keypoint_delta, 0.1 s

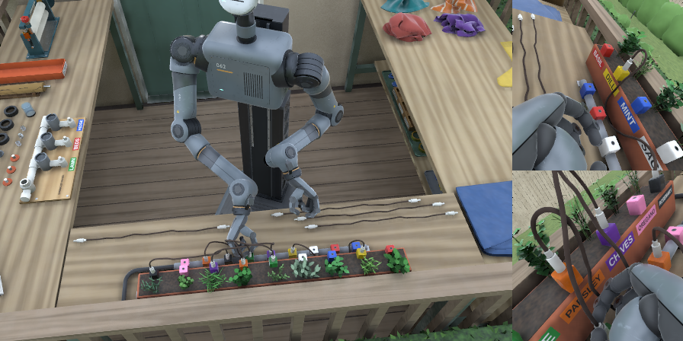R -59 1355 676, 55 54 -63, -82 22 -53, 0, tips 17 35 108, 24 53 108, 6 44 69, -13 40 61. L 119 1296 784, -25 52 -82, -95 -31 9, 8, tips 17 -29 107, 25 -63 109, 6 -44 75, -13 -40 66. Base. Camera 1412, -2 80 61, 100 3 0

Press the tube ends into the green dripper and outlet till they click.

R497519501501504505493506501t503515492i499486492m500500497r500501497 L500501497504502500496499501t500500500i500500500m500500500r500500500 B500500500
